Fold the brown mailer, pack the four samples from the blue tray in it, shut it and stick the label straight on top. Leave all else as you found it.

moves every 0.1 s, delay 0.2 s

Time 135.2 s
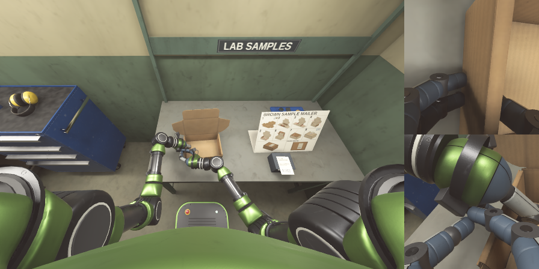C558 R473693337436541565576529558006t500494645i512504647m488530647e562657237 L473714352522596516597477506006t500510643i512488645m488487645e447657257 E500558

R500512499m500495500
R500514498500501500500m500495500 L501501499500500501500
R501514497m500495500 L501502499500500502500
R502517496m500496500 L501503499t500492497i500510496m500510496
R502520494m500496501 L501504499499500502500
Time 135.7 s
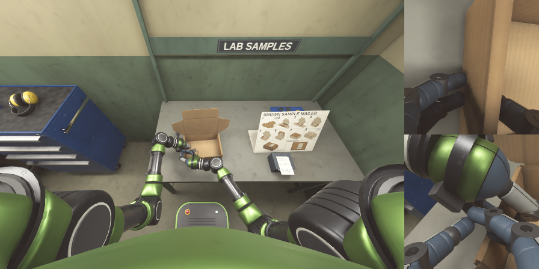C558 R473695337436541566577529557002t500494645i512504647m488522646e562657237 L473714353522596516597477506006t500510643i512487645m488487645e447657257 E500558

R502523493m500497501 L501505499
R502523492m500498501
R502523491m500498501 L501504499500500501500
Rm500500502 L502504499
Rm500502504
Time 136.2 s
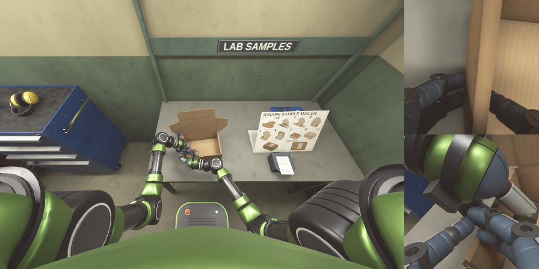C558 R473697339437538567577527557000t500494645i512504647m488511644e561657239 L473715353519597516598480506005t500510643i512488645m488488645e447657258 E500558

Rt500505498i500495498m500505503
hold
Rt500503499i500497499m500508503
Rm500507503
R501515492
R500505493
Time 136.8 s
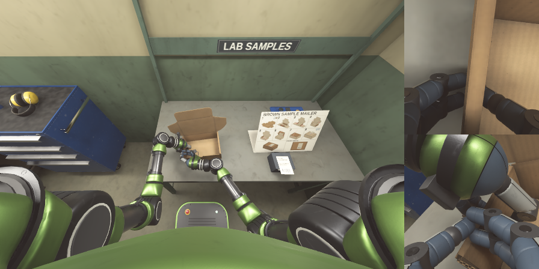C558 R473698339437539567577528557000t500495645i512504647m488505642e561657239 L473715353518597516598481506004t500510643i512488645m488488645e447657257 E500558

R500494495t500502499 Lt500495499i500507498m500507498
R505482495t500496500i500504500m500510504 L501503500t500498499i500502499m500502499
R513472496t500485501i500515500m500515503 L501502500t500501500i500499500m500499500
R524469499496502498500t500480500i500517499m500517501 L500501499500500499500t500501499i500497500m500497500
R533475501492504495500t500480500i500521500 L500500499t500502499i500495500m500496500
R539483503488507492500 Lt500503499i500495500m500495500
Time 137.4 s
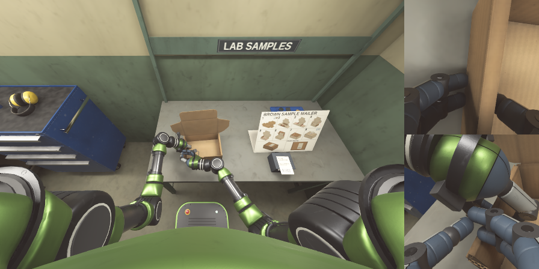C558 R474693337437541566577529557003t500491645i512507647m488514646e562657236 L473715352518597516598480506007t500512644i512489645m488488645e447657257 E500558

R542488505485509490500 L500498499500500499500t500515501i500487501m500487501
R544492505483510489500 Lt500516503i500486502m500487502
R545493506481510488500 L500494499t500514502m500489501
R545493507481511488500 L500475496500500503500m500494501
R545493507481511488500 L500454493500500506500i500497500
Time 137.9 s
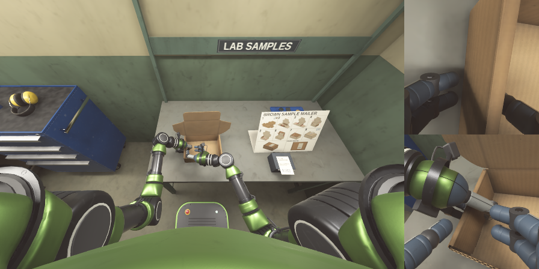C558 R488687338445555563583529547039t500471646i512527647m488527646e563656230 L473715352520597515598479506024t500520643i512479645m488479645e447657257 E500558

R545493507481511488500 L501437490499499509500
R543494506482510488500 L501434489499499510500m500499500
R532496504487507491500 L501451492t500501501
R518498503493504495500 L500473495
hold
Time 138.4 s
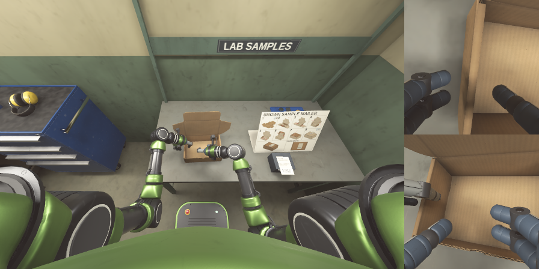C558 R508685340466580550594524525040t500471646i512528647m488528646e560657233 L473698350512598515599487506043t500530645i512470646m488471647e447657255 E500558

R501499500
hold
hold
hold
R513488499t500496500i500504500m500504500 L479501499501500498500
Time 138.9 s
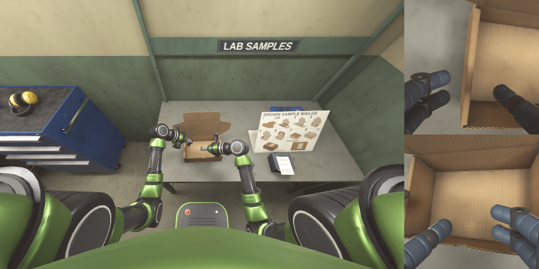C558 R513684341471584546596521521040t500471646i512528647m488528646e559657235 L473691349509599515599490507044t500531646i512470646m488470647e447657255 E500558

R526477498t500487500i500513500m500513500 L458504499503500497500
R538467498t500480500i500520500m500521500 L440508498503500496500
R541465498t500474500i500526500m500526500 L435512497502500498500
R542464498m500520500 L435516496499500501500
R541466498 L440517496497500504500
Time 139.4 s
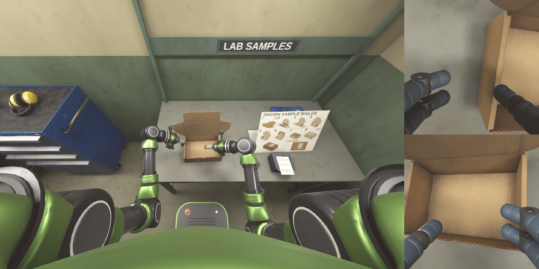C558 R520677341471584546595522521068t500457646i512542647m488542647e558657235 L460693349512598517599487506044t500531646i512470646m488470647e446657254 E500558

R530475498i500505499 L457513496
L476507497
hold
L498500499500499502500
hold
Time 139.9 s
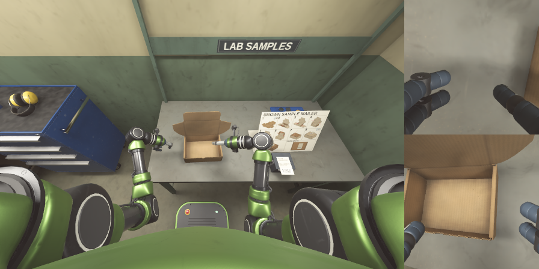C558 R533667340471584546595521521099t500441646i512558647m488558647e557657239 L441698348510598515599489507044t500531646i512470646m488470647e444657256 E500558

hold
L501499500500500500500
R501498499 L501497499
R501492499e500492501 L500492499e500492501
R501483499e500483501 L500483499e500483500
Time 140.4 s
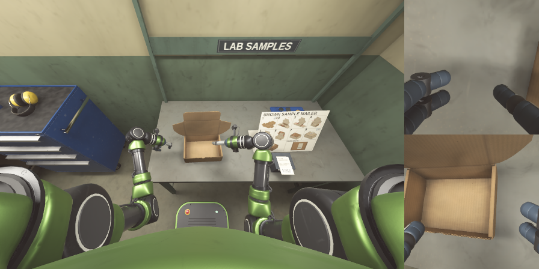C558 R533667340471584546596521521099t500441646i512558646m488558647e557657239 L441698348508599515599491507044t500531646i512470646m488470647e444657256 E500558

R500473499e500475502 L500474499e500475501
R500466499e500472503 L500466499e500472501
R500466499e500472503 L500466499e500471501
R500468499e500472502 L500468499e500471501
R500471499e500472501 L500471499e500472501
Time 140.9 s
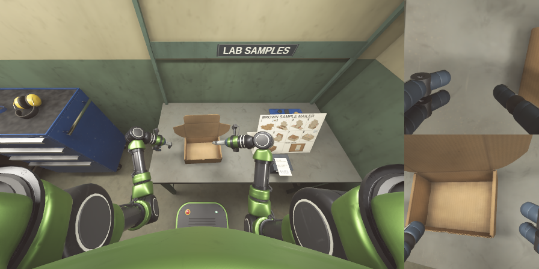C558 R533665340471584546596521521099t500441646i512558646m488558647e557659240 L441697348508599515599490507044t500531646i512470646m488470647e444658256 E500558

R500472499e500472500 L500472499e500472501
R500474499e500472499 L500474499e500472500
R500480499e500473498 L501480499e500473499
R500488499 L501488499
hold
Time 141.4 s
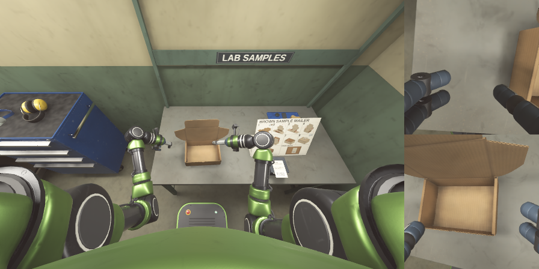C558 R533665340471584546596521521099t500441646i512558646m488558647e557659240 L441697348508599515599490507044t500531646i512470646m488470647e443658257 E500558

L500498499
hold
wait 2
B500495505
B500487513
B501477522
